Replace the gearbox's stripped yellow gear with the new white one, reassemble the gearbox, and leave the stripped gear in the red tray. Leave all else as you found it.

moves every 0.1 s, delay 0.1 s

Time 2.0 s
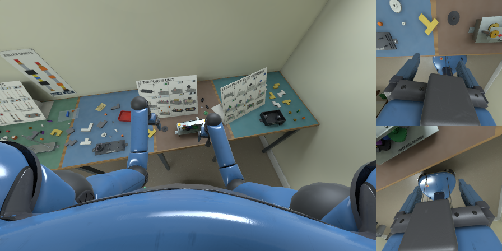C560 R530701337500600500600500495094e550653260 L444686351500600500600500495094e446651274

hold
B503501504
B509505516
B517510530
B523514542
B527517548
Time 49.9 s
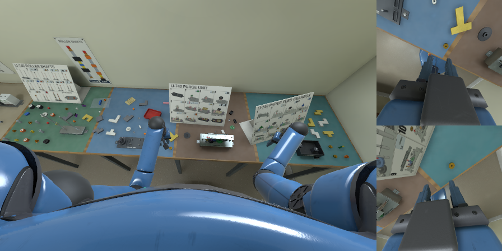C560 R628705327500600500581500442048e575649267 L459698331500600501597500525034e447654252

R473497505500517500500 L454497481
R474498506500517501500 L461500484
R471500507500517501500 L471501488
R464500509500516500500 L484501494
R456500510500515500500
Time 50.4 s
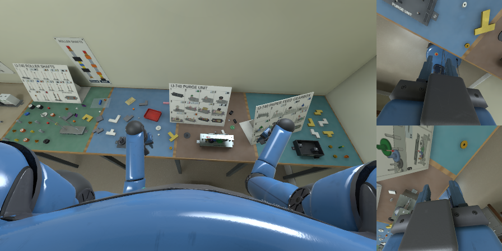C560 R612704331500600500559500419048e567651265 L439697324501600500597499525034e447654246

R451500512500515500500 L499500500
R449500512500515501500
R450500511501515501500
R450500511501515500500
R450500511500516500500
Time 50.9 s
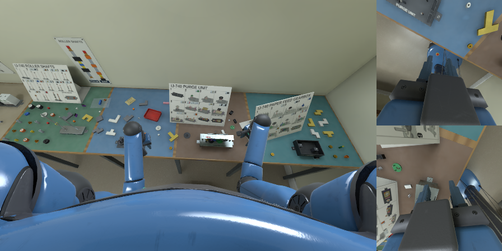C560 R585704338501600500533500406048e560652262 L438697323500600500597500525034e447654245

R450499512500516501500
R450500512500515501500
R452500512500515501500
R463500509500514501500
R474500506500512501500
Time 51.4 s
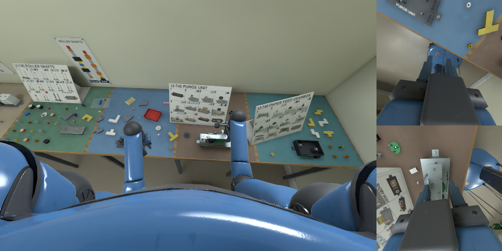C560 R558704344500600500504500400048e555652265 L438697323500600500597500525034e447654245

R480502505501508500500
R483506504501504500500
R490511502
R496513501
R500508500
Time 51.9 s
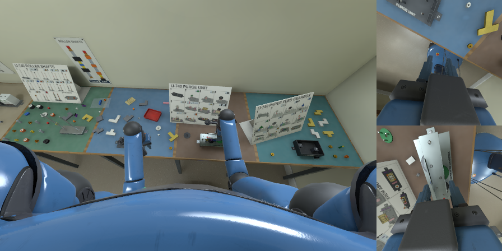C560 R549706346501600500494500400048e553651266 L438697323500600500597500525034e447654246

hold
hold
R500500500500500500460
R500500500500500500460
R500500500500500500460
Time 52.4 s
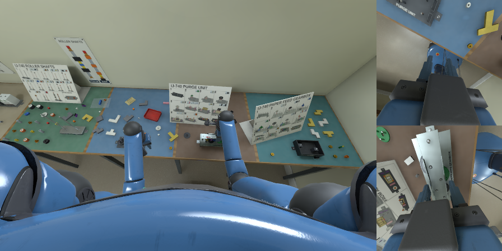C560 R549709346500600500494500400048e553651266 L438697323500600500597500525034e447654246

hold
R500500500500500500461
hold
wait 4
R500493500
R498487499
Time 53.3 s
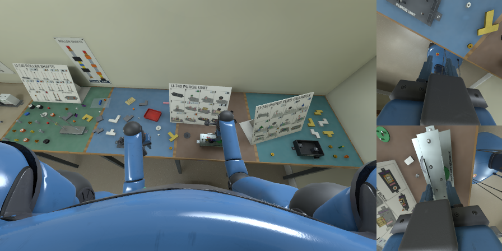C560 R549708346500600500494500400036e553651266 L438697323500600500597500525034e447654246

R489488495
R477491490
R463495484
R453498480
R450501477
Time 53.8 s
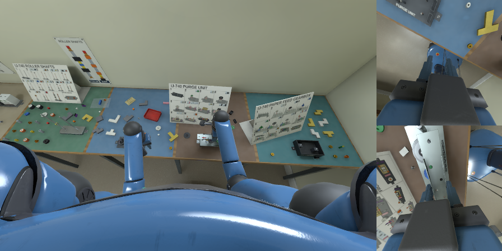C560 R536704341501600500494501400036e550652262 L438697323500600500597500525034e447654245

R450504478
R453514480
R458524482
R470537487
R482546492
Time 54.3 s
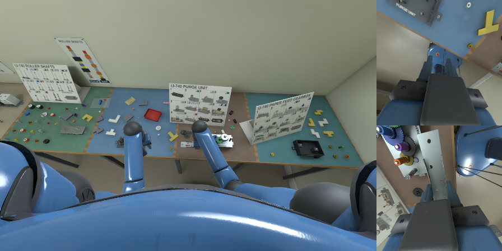C560 R511712330501600500494500400036e546653259 L438697323500600500597500525034e447654246

R492544496
R499537499500500501500
R501526501
R500515501500500500512
R500507500
